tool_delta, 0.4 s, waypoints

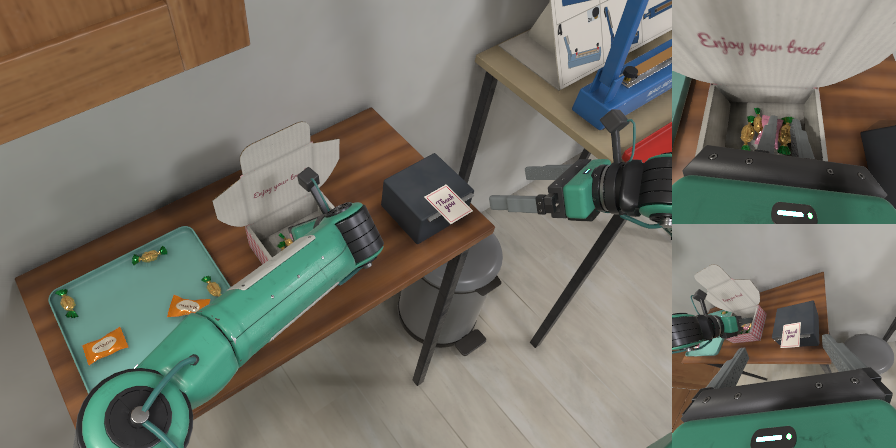R 276 671 554, -72 53 45, 65 28 71, 110. L -39 802 574, -30 74 60, 90 1 43, 20. Base. Camera 1651, 0 81 59, 100 0 0

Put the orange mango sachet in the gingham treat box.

R500500500 L496500506497500503527 B500500500
